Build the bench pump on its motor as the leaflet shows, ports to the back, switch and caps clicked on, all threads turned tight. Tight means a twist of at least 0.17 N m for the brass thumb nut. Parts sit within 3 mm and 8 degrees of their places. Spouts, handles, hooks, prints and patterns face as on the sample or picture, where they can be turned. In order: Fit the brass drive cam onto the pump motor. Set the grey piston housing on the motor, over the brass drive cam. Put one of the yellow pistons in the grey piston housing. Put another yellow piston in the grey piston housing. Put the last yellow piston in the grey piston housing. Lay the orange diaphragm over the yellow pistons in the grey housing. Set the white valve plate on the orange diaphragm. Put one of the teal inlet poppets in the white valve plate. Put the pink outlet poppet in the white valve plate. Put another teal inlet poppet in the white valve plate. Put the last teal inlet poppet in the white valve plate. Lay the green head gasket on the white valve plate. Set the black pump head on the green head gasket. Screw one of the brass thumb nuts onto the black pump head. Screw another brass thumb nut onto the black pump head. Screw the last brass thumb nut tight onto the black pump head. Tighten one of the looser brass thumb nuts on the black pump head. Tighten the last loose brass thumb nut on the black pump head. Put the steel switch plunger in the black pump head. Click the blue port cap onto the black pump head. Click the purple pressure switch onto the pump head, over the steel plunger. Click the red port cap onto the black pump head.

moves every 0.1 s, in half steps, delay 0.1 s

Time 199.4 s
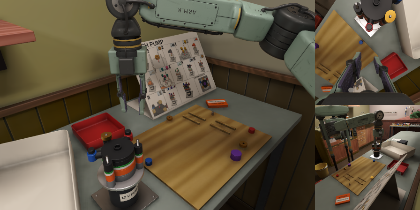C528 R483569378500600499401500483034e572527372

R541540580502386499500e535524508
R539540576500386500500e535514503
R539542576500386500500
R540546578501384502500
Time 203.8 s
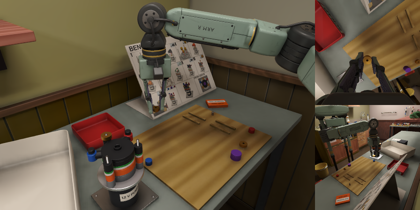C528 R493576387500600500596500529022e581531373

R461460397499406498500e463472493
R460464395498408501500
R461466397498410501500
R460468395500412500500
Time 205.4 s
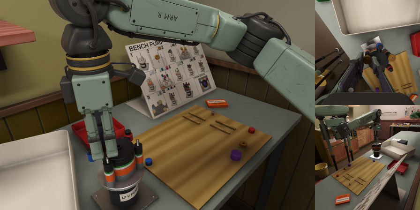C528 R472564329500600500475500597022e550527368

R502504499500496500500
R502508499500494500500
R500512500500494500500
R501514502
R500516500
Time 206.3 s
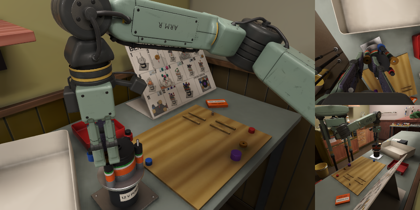C528 R472569330500600500472500596022e550530369

R499506498
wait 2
R499506498500524500500
R499506498500554500500
R499506498500586500500
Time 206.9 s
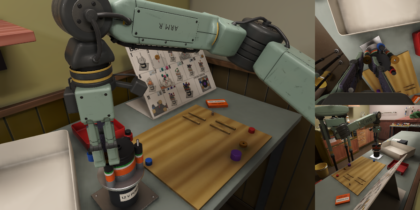C528 R472569330500600500488500599022e550528369

R499504498500610500500
R499504498500624500500
R499504498500624500500e514456489
R499504498500626500500
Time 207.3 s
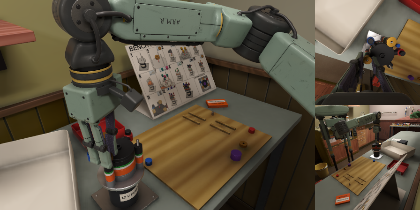C528 R472569329500600500564500577022e553521367

R499504498500628500500e506482495
R499502498500628500500e501494497
R499502498500626500500e499508503
R499502498500624500500e502498499
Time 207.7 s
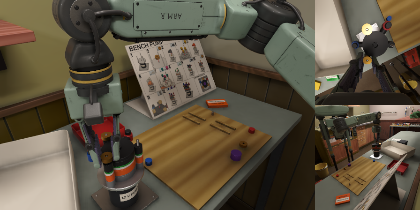C528 R472569329500600500600500500022e554518366

R499502498500628500500e498504501
R499502498500626500500e502496499
R499502498500624500500e498504501
R500502500500624500500e502496499
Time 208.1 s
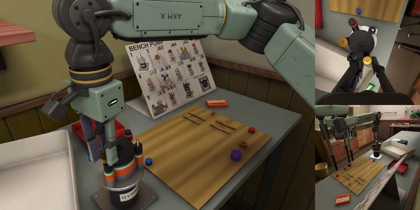C528 R472569329500600500563500422022e554518366

R500502500500626500500e499506503
R500502500500628500500e499496498
R499502498500626500500e498504501
R499502498500626500500e499496498
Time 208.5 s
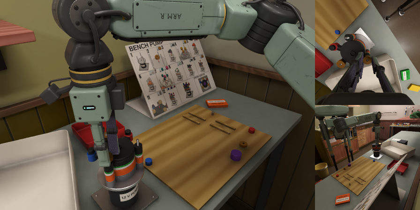C528 R472569329500600500479500402022e554518366

R499502498500624500500e499506503
R500502500500628500500e499496498
R500502500500626500500e498504501
R499502498500624500500e501494497
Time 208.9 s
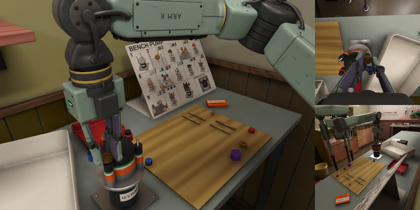C528 R472569329500600500411500454022e554518366

R499502498500624500500e498504501
R499502498500624500500e501494497
R499502498500622500500e498504501
R499502498500600500500e498502501
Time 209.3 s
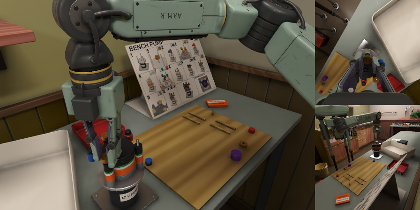C528 R472569330500600500408500538022e554518366

R499502498500574500500
R499502498500540500500
hold
R499502498500502500500
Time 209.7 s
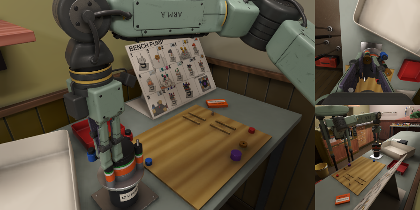C528 R472569330500600500426500567022e554516365

hold
hold
R499502498500474500510
R500502500500446500507
R500502500500414500500
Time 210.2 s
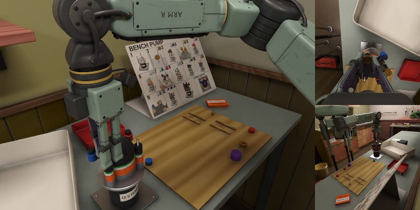C528 R472569329500600500419500559024e554518366

R500500500500390500500e488542512
R500498500500380500500
R500500500500378500500
R500500500500376500500e493514504
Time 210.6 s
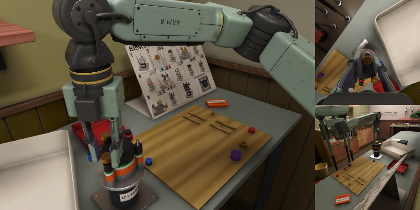C528 R472569329500600500401500488029e552526368

R501500497500374500500
R500498500500374500500e497500499
R500500500500376500500e499498498
R500500500500376500500e500500500
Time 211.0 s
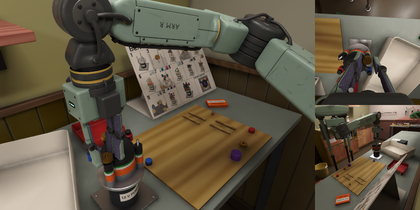C528 R472569329500600500446500416029e551527368

R502500499500374500500e502494499
R500500500500374500500
R501500502500376500500e500500500
R500500500500376500500e500500500
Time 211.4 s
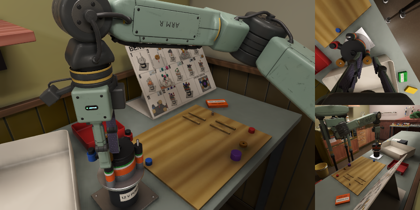C528 R472569329500600500530500405029e551527369

R501500502500376500500e500500500
R500500500500376500500e502498499
R500502500500376500500
R500500500500374500500e502494499
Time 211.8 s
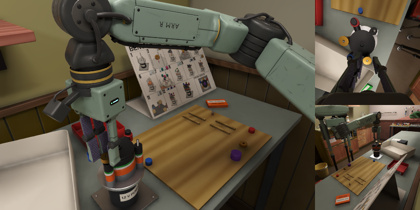C528 R472569329500600500592500461029e551527368

R500500500500374500500
R501498502500374500500e504490498
R500502500500376500500e502498499
R498500501500374500500e502496499
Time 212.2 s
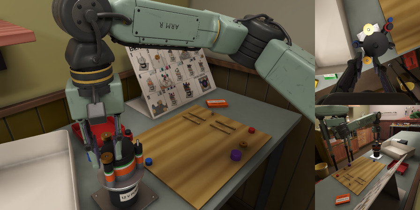C528 R472569330500600500589500546029e551527368

R500500500500374500500e500500500
R500500500500376500500
R500500500500380500500
R498500501500400500500
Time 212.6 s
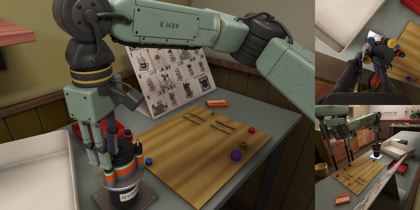C528 R472569330500600500521500598029e550530369

R500500500500426500500
R500500500500460500500
hold
hold
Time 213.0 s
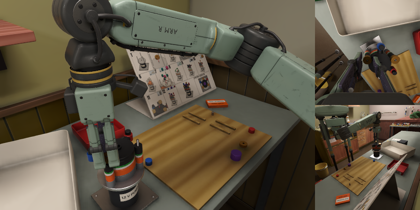C528 R472569330500600500476500597029e549532369

hold
R500500500500526500484
R500500500500554500500
R500500500500586500500
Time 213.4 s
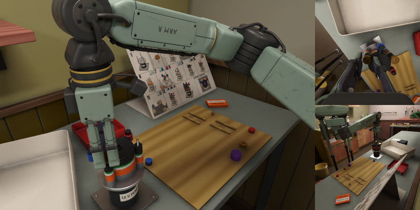C528 R472569330500600500488500599024e550531369

R500500500500608500500
R500500500500620500500e516456492
R500500500500626500500
R500500500500626500500
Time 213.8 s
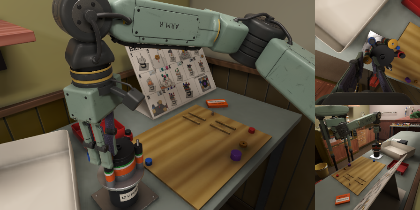C528 R472569329500600500558500581022e552523368

R500500500500626500500
R500500500500626500500e505480493
R500500500500626500500e505488496
R500500500500622500500e497502499
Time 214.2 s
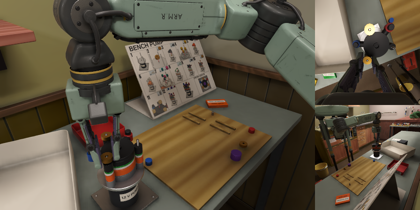C528 R472569329500600500600500506022e554518366

R500500500500622500500e499496498
R500500500500624500500e498504501
R500500500500624500500e499496498
R500500500500622500500e498504501
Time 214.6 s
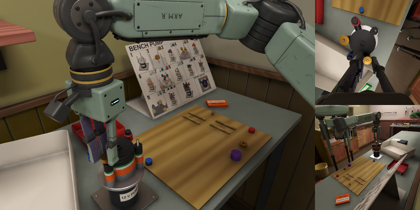C528 R472569329500600500569500428022e554518366

R500500500500624500500e499496498
R500500500500624500500e498504501
R500500500500624500500e502496499
R500500500500624500500e498504501
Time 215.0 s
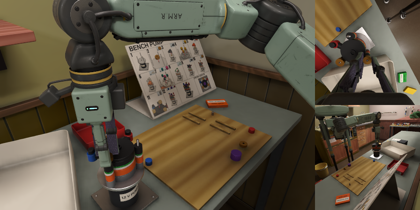C528 R472569329500600500489500401022e554518366

R500500500500622500500e502496499
R500500500500624500500e498504501
R500500500500624500500e502496499
R500500500500622500500e501504502
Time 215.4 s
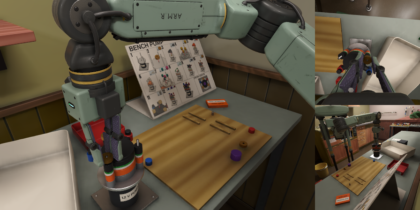C528 R472569329500600500417500445021e554518366

R500500500500624500500e502496499
R500500500500626500500e501504502
R500500500500618500500e503498501
R500500500500600500500
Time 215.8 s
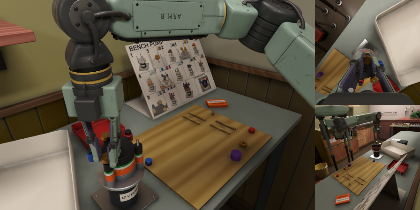C528 R472569330500600500404500528021e554518366

R500500500500572500500
R500500500500540500500
hold
hold
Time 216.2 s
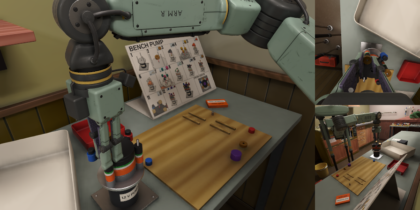C528 R472569330500600500425500567021e555515365

R500500500500500500500
R500500500500496500510
R500500500500476500507
R500500500500450500500e495524509
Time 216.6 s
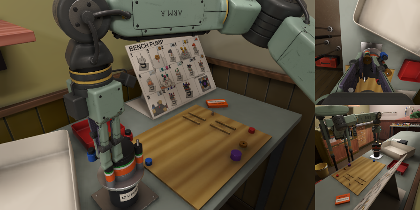C528 R472569330500600500424500565026e554515365

R500500500500418500500
R500500500500394500500
R499500498500380500500
R500500500500376500500e486544511
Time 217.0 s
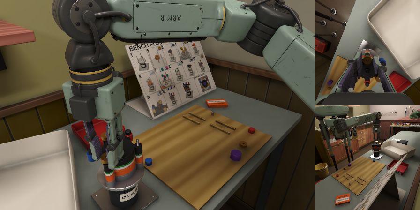C528 R472569329500600500400500509029e552522367

R500500500500378500500
R500502500500378500500e496508502
R502502499500376500500
R502500499500378500500e500498500
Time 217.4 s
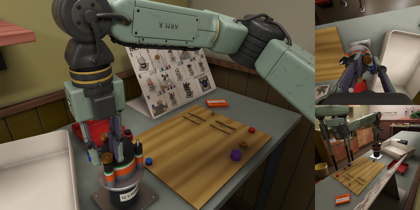C528 R472569329500600500429500430029e551527368

R500500500500376500500e500502500
R500500500500374500500e500500500
R500500500500376500500e502496499
R500500500500376500500
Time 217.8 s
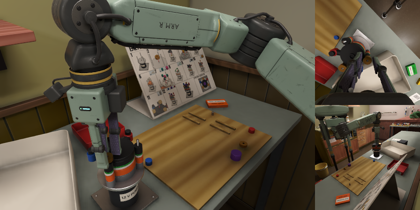C528 R472569329500600500509500400029e551527368

R501500502500378500500e502494499
R500500500500376500500
R501500502500376500500e504492498
R500500500500376500500e502498499
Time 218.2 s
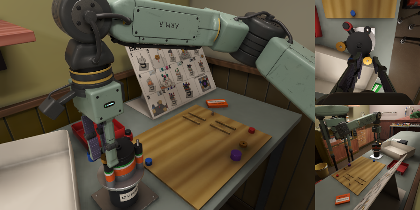C528 R472569329500600500581500442029e551527368

R501500502500376500500e502496499
R500498500500376500500e500498500
R500500500500378500500
R500500500500376500500e500500500
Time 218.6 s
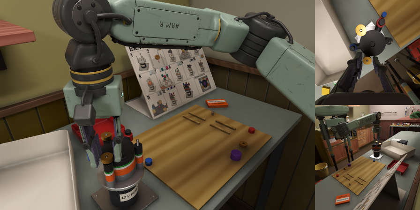C528 R472569330500600500597500525029e551527369

R500502500500378500500e500500500
R500500500500374500500e501492497
R500500500500374500500e497502499
R498500501500382500500
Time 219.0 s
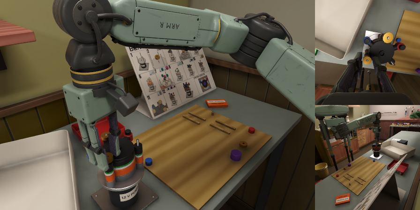C528 R472569329500600500543500590029e551527368

R500500500500402500500
R500500500500428500500
R500500500500458500500
hold
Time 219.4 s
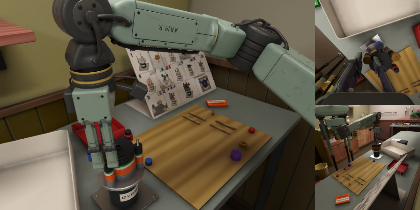C528 R472569330500600500481500598029e550531369

hold
hold
R500500500500526500485
R500500500500552500500
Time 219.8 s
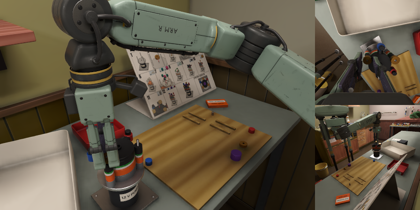C528 R472569330500600500479500598029e550531369

R500500500500586500500
R502500499500608500500e514460493
R502500499500622500500
R502500499500622500500
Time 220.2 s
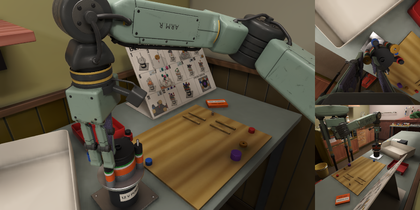C528 R472569330500600500541500591022e552524368

R502500499500626500500
R502500499500624500500e507476492
R500500500500624500500e502488495
R500500500500620500490e499498498
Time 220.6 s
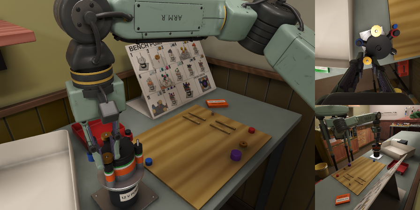C528 R472569330500600500596500527021e554519366

R500500500500624500500e500500500
R500500500500626500500e498504501
R500500500500624500500e500500500
R500500500500624500500e498502501
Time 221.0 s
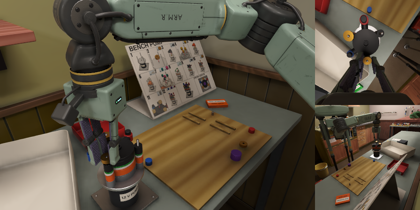C528 R472569329500600500582500443021e554519366

R500500500500622500500e500498500
R500500500500622500500e498502501
R500498500500624500500e499498498
R500498500500624500500e500502500
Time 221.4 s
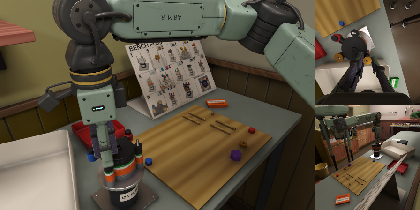C528 R472569329500600500510500400021e554519366

R500498500500624500500e502498499
R500498500500622500500e498502501
R501498502500624500500e500498500
R501498502500624500500e501502502
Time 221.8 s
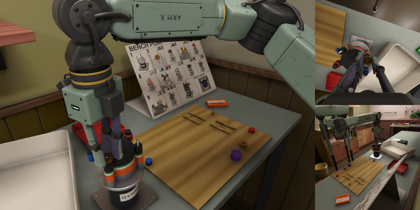C528 R472569329500600500431500428021e554519366

R501498502500626500500e502498499
R501498502500626500500e503492496
R501498502500624500500e502496499
R501498502500620500500
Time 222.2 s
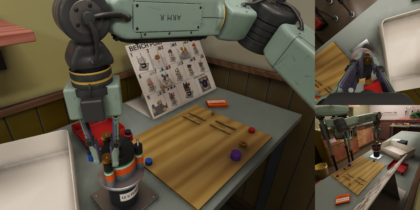C528 R472569329500600500400500507021e554518366

R501498502500602500500e505480493
R501498502500574500500
R501498502500542500500
hold
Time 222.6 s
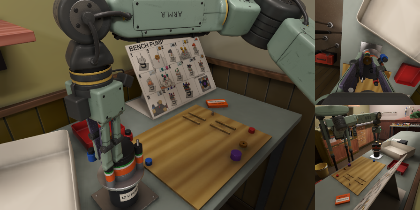C528 R472569329500600500424500565021e555514365

hold
hold
R502498499500474500510
R502498499500446500507
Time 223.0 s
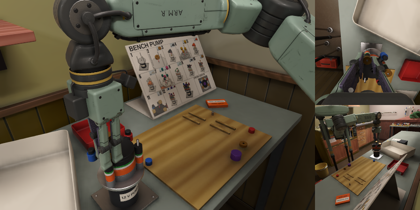C528 R472569329500600500423500564022e555515365

R500498500500414500500
R500502500500390500500
R500502500500376500500e485546514
R499500498500376500500
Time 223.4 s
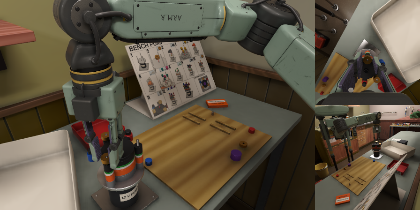C528 R472569329500600500400500498028e553522367

R500500500500376500500
R500502500500378500500e493520504
R500502500500376500500e498506501
R500500500500376500500
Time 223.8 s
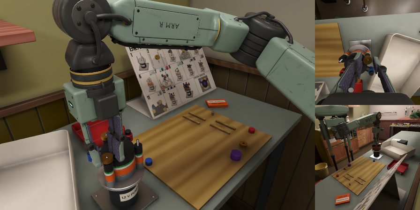C528 R472570329500600500437500423028e551527368

R500498500500376500500e500500500
R500500500500376500500
R500500500501378502500e504492498
R502500499500378500500e504494500
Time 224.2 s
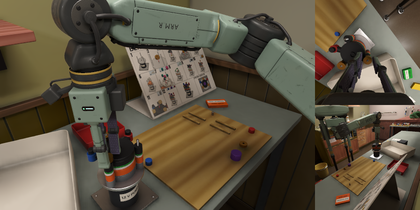C528 R472569329500600500519500402028e551528368

R503500501500376500500e502496499
R500500500500376500500e500500500
R500500500500376500500
R500500500500378500500e502494499
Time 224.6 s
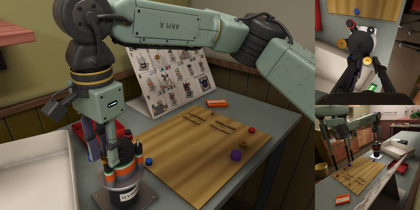C528 R472569329500600500587500450028e551527369

R500502500500374500500
R501500502500374500500e502496499
R500500500500376500500e500500500
R498500501500374500500e497500499
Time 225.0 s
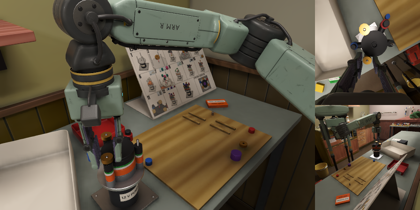C528 R472569330500600500593500536028e551527369

R500500500500376500500e499496498
R500500500500378500500
R500500500500378500500e502494499
R498500501500382500500
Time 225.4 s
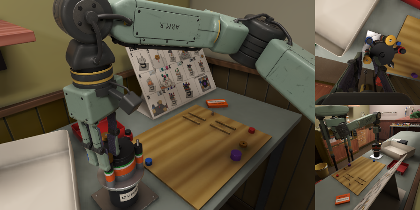C528 R472569329500600500532500595028e551528369

R500498500500404500500
R500500500500428500500
R500500500500460500500
R500500500
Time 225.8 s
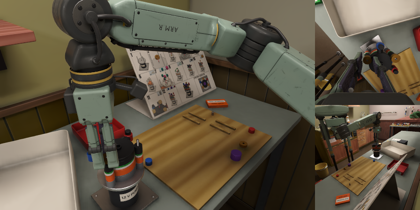C528 R472569330500600500479500598028e550530369

hold
hold
R500500500500500500500
R500500500500504500485
R500500500500524500500e505486497
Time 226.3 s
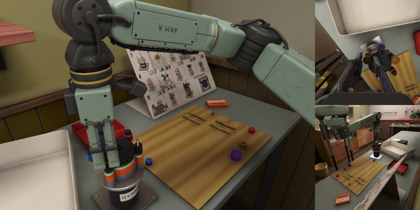C528 R472569329500600500479500598028e550530369

R500500500500550500500
R501500502500584500500
R502500499500608500500
R502500499500622500500
